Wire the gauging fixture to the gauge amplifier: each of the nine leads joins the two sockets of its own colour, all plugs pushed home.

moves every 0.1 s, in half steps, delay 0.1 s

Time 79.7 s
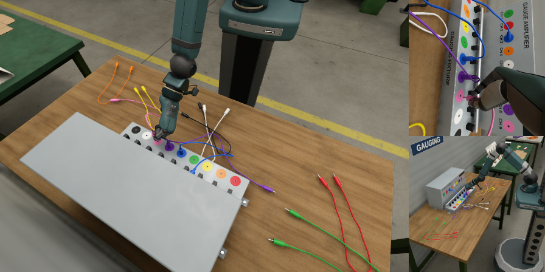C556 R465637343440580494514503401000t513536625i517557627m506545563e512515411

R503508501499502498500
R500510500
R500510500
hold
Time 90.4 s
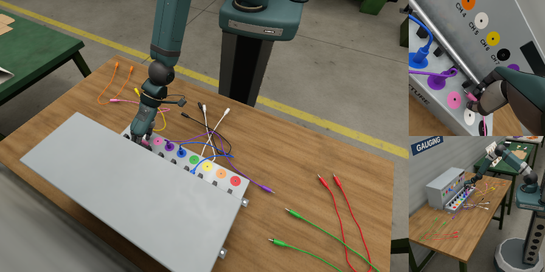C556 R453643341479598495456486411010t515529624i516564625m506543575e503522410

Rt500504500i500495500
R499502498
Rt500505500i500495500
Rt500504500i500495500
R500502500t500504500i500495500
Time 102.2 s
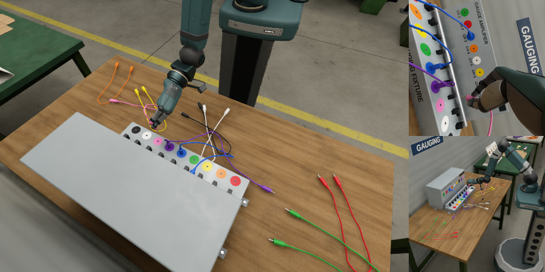C556 R466624345443577471492460409001t515534625i516555626m507545566e512511414

R507512515483516472500
R507512515483516472500
R507512515482516470500
R509512514482516470500
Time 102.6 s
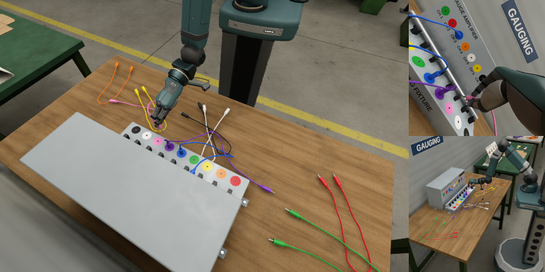C556 R468626347455583467475453415001t515534625i516555626m507545566e511511415

R509514514483516472500
R509514514483516472500
R507514517482516470500
R507514517482518470500
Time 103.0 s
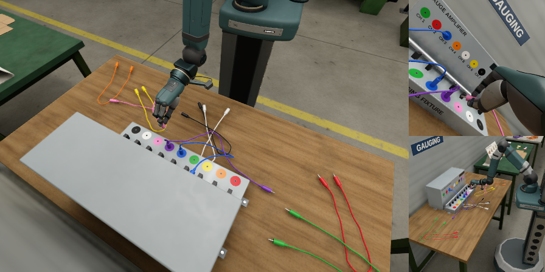C556 R470629350469587461455450426001t515534625i516555626m507545566e510512414

R507514517483518472500
R509514516483516472500
R509514516483516472500t499506498
R509514516481518473500
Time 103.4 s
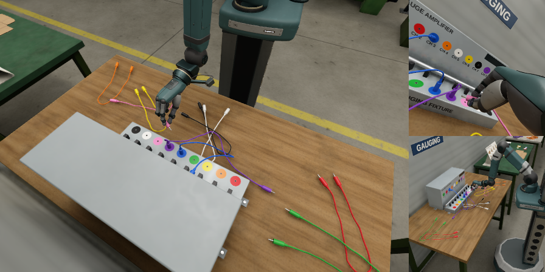C556 R473632353483586452434454440001t515534625i516555626m507545566e508514414

R507516517480518471500
R509516516481518473500
R509516516483516472500
R509514516483516472500
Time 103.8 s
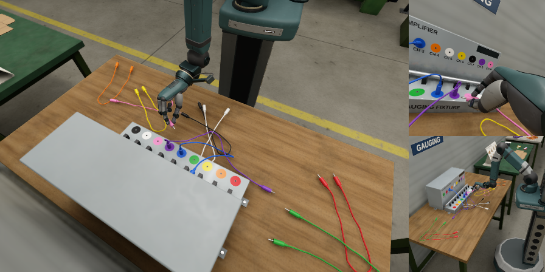C556 R475635356494581441419462455001t514534624i516555625m507545566e506517412

R509516516483516472500
R509522514481516473500
R508530512481518473500
R505542509481518473500
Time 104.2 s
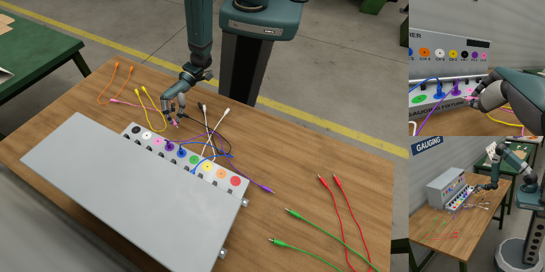C556 R477638359502573432408474470001t514534624i516555625m507545566e505521411

R502552508483516472500t502506498
R502558506483516474500
R499556504484514476500
R499546503488512481500
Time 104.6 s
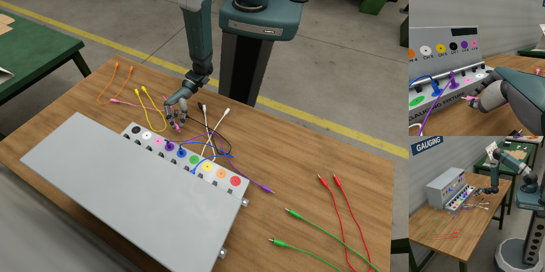C556 R478647360507562422402490483001t514534624i516555625m507545566e501532406

R499534503491508486500
R499518503496504493500
hold
hold
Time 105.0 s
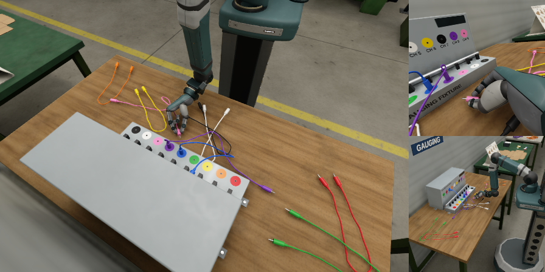C556 R478655360508556417400500490001t515534624i516555626m507545566e499540404

R500500500
R500502500t501506499i501495499
R500506500t501505499i501496499m500500501
R500512500
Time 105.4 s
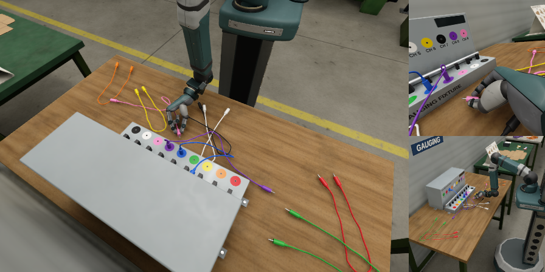C556 R478655360508556417400500490002t515534624i516556626m507544566e499540404

Rt500505499m500499502
R501506502i500495498
hold
Rt497504499
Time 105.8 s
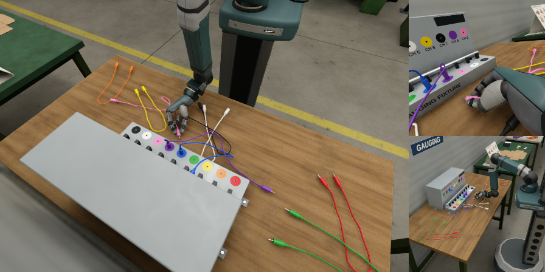C556 R478656360508556417400500490001t517534624i517557626m507544568e499541403

Rt497503499
Rm500500501
Rt498505499i501493498
Rt498509497i502489496
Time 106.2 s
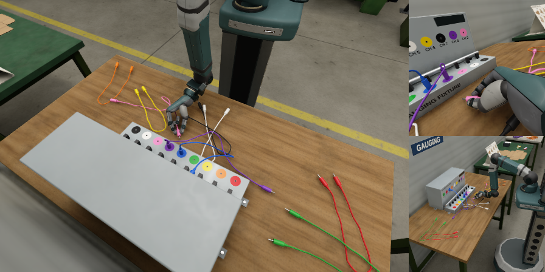C556 R478656360508556417400500490001t516534625i516557626m507544568e499541403

R500504500t498513496i502485495m500501498
R497496499t498513496m500500497
R497484497503500501500
R494466494504498505500m500500497
R493452492507494508500t501510497i502490496
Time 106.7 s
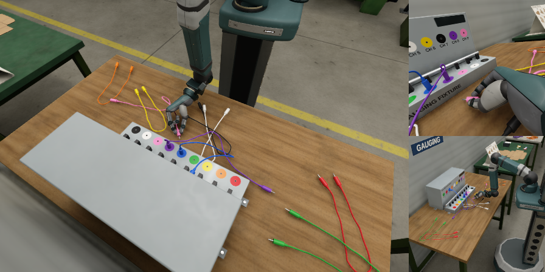C556 R478654360508556418401500490000t514534624i516555626m507544566e499540404

R491444490513490515500t502506498i501494498m500501498
R490444488517488520500
R491450486520484523500m500500501
R491458486520482525500t502507498i501494498
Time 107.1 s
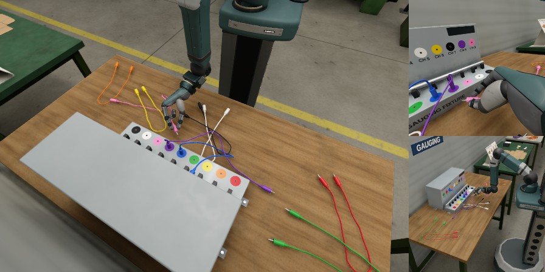C556 R476644358507563423402491484001t513533624i516555626m507545564e502528408

R491468486521482527500
R491474486521482527500
R491478484521482527500
R493478483520480525500
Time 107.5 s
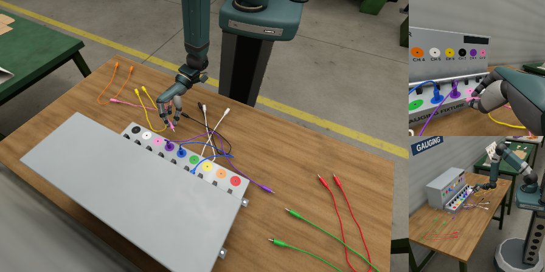C556 R474638356503575434408477469001t513533624i516555626m507544565e505519412

R493480485522480524500
R493478485523480526500
R494480487521480527500
R493480485520480525500
